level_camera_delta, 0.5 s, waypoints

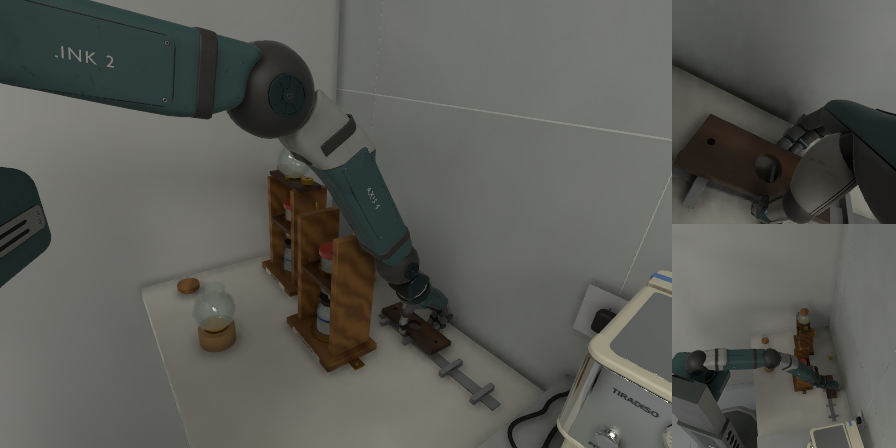R 198 516 626, -9 99 14, 93 3 36, 59, tips 15 10 124, 21 82 125, 4 85 125. Base. Camera 540, 2 41 91, 100 -4 0

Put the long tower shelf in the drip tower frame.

R500500500500500500483t501512499i500493500m501496500 B500500500
